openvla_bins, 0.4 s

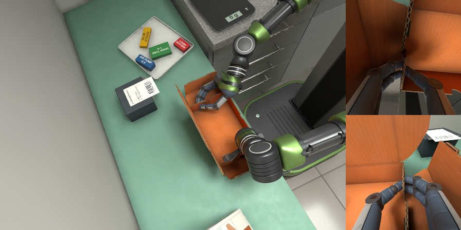R 103 -37 892, -72 57 39, -42 -81 41, 0, tips 0 -5 144, 12 8 145, -12 8 146. L 249 114 809, 31 29 90, -41 -82 41, 0, tips 0 7 144, 12 -7 147, -12 -7 145. Base. Camera 1656, -13 -39 -91

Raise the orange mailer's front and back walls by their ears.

131 127 132 126 124 133 0 128 128 128 128 128 128 128 128 128 128 128 128 128 128 128 0 128 128 128 128 128 128 128 128 128 128 128 128
